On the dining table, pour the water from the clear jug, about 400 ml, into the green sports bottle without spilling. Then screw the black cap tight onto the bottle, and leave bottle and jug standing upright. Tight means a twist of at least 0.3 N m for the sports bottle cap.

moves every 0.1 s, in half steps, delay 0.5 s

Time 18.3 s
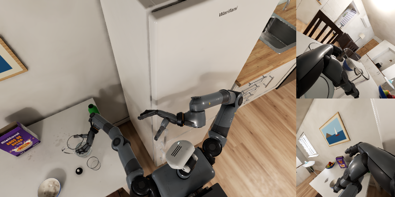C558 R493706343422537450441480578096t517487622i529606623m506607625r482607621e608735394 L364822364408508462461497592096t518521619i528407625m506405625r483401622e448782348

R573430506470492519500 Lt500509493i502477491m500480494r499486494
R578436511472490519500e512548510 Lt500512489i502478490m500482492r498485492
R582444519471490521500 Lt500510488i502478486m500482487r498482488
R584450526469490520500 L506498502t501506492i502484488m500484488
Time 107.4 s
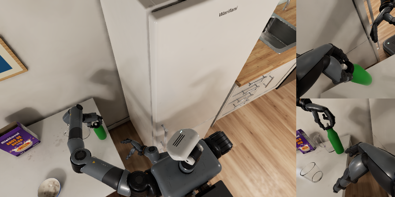C558 R448837357420556477472500596096t517487622i529606623m506607624r482607621e581809352 L396809397500600498418499442038t517481624i526427624m506426625r486457556e413732313

L485496537502460501500
L483496537499460502500
L484496535499462502500
L486496536501462502500
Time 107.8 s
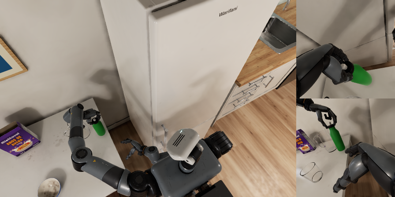C558 R448837357420556477472500596096t517487622i529606623m506607624r482607621e581809352 L392809405500600498439499421038t517481624i526427624m506426625r486457556e413732315

L486496536501460502500
L488498536502460501500e517484530
L486500536502462501500
L486502536501462502500
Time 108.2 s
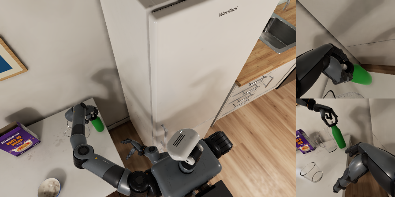C558 R448837357420555477472500596096t517487622i529606623m506607624r482607621e581809352 L389809413500600499465499406038t517481624i526427624m506426625r486457556e415730318

L486502534499460502500
L489502532499460502500
L487504532501462502500
L487504530501464502500
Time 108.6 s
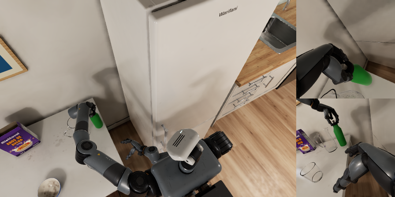C558 R448837357420556477472500596096t517487622i529606623m506607624r482607621e581809352 L385809421500600500494500400038t517481624i526427624m506426625r486457556e419728324

L489502524499470502500
L493502519499476502500
L495506511502482501500
L498506508502490501500e508514508
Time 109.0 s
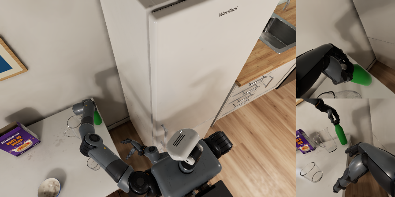C558 R448837357420556477472500596096t517487622i529606623m506607624r482607621e581809352 L382810428500600500523500403038t517481624i526427624m506426625r486457556e425728333

L499508502500496500500e499516502
L498508499499498502500e499512498
L499508498
L502506499
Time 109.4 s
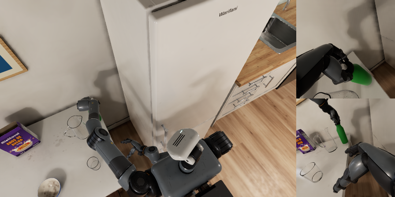C558 R448837357420556477472500596096t517487622i529606623m506607624r482607621e581809352 L380811434499600501543501410038t517481624i526427624m506426625r486457556e431731339

hold
hold
hold
L500504500t502477495i499511498m500511497
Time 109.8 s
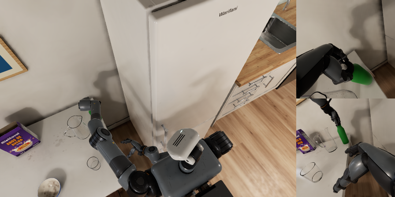C558 R448838357420556477472500596096t517487622i529606623m506607624r482607621e581808352 L379814434498600501546502411038t517481624i526427624m506426625r486457556e431734339

L500502500t500492499i500504499m500504499
Lt500501500i500499500m500499500
L500500500t500501500
Lt500501500i500498500m500498500
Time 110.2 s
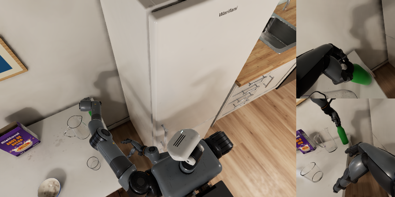C558 R448837357420555477472500596096t517487622i529606623m506607624r482607621e581808352 L380814434498600501546502411038t517481624i526427624m506426625r486457556e431734339

Lt500501500i500497500m500497500
Lt500505499i501494500m500494500r500501502
L500498500t500510499i501489500m500490500r500501505
L500488500t500514500i501486500m500486500r500501505
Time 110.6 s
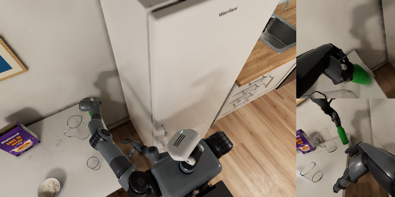C558 R448837357420555477472500596096t517487622i529606623m506607624r482607621e581808352 L380814434498600501546502411041t517484624i526426624m506425625r486457556e431734339

L501472498t500515500i501485500m500484500r500501505
L501454498t500512500i501487500m500487500r500501505
L503444497r500501504e486458482
L506436485503500503500r500501503e472438465
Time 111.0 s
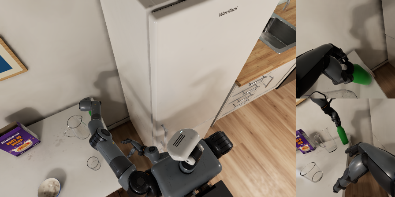C558 R448837357420555477472500596096t517487622i529606623m506607624r482607621e581808352 L380814434498600501546502411050t517487623i526421624m506420625r487458557e431734339

L513434475507500504500e474418453
L517448468509500505500e484420454
L519466462511500505500e488432455
L522476460511500505500e480450447
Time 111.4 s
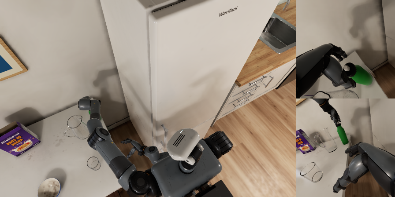C558 R448837357420555477472500596096t517487622i529606623m506607624r482607621e581808352 L380807434498600501546502411085t517504623i528403625m506402625r487459564e429726337

R499500502 L525478457509500505500e459480424
L524476451511500505500e443510401
L521472454513500506500e448522402
L514474466512500503500e468518431
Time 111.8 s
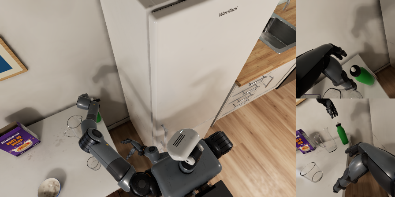C558 R448837357420555477472500596096t517487622i529606623m506607624r482607621e581808352 L382795428495600507546508411088t517506623i528401625m506401625r487460566e425710327

L509482482508500502500e484508460
Le494504484
hold
R500500500 L498502499
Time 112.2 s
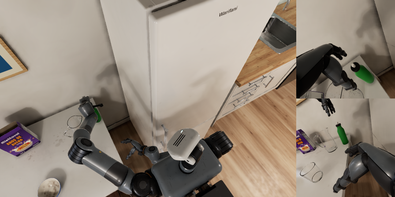C558 R448837358420555477472500596096t517487622i529606623m506607624r482607621e581809352 L388791419491599514545517412088t517506623i528401625m506401625r487460566e415709308

hold
hold
L500500500
hold
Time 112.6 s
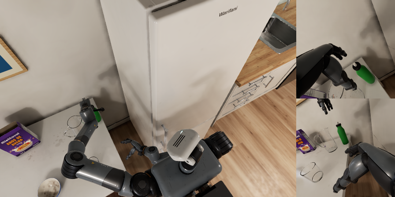C558 R448837357420555477472500596096t517487622i529606623m506607624r482607621e581809352 L390788416489598519545522413088t517506623i528401625m506401625r487460566e413711303

hold
hold
hold
hold
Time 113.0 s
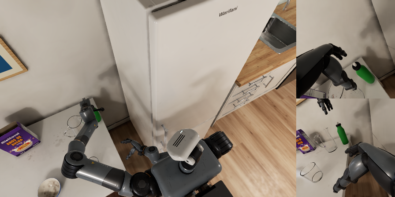C558 R448837357420555477472500596096t517487622i529606623m506607624r482607621e581809352 L390788415489598519545522413088t517506623i528401625m506401625r487460566e413711303

hold
hold
hold
hold
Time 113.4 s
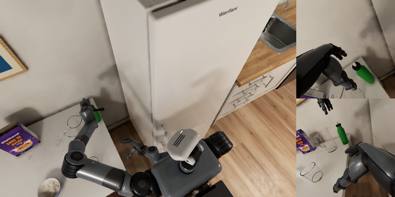C558 R448837357420555477472500596096t517487622i529606623m506607624r482607621e581809352 L390788416489598519545521413088t517506623i528401625m506401625r487460566e413711303

hold
hold
hold
hold
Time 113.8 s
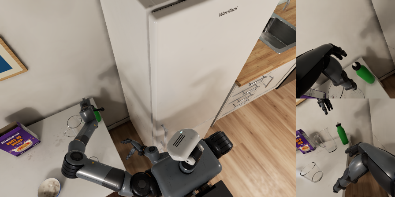C558 R448837357420555477472500596096t517487622i529606623m506607624r482607621e581809352 L390788416489598519545521413088t517506623i528401625m506401625r487460566e413711303

hold
hold
hold
hold
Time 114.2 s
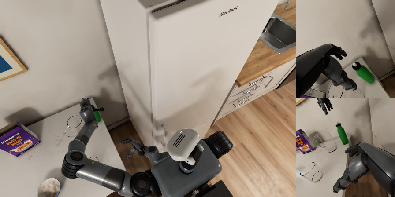C558 R448837357420555477472500596096t517487622i529606623m506607624r482607621e581809352 L390788415489598519545521413088t517506623i528401625m506401625r487460566e413711303

done
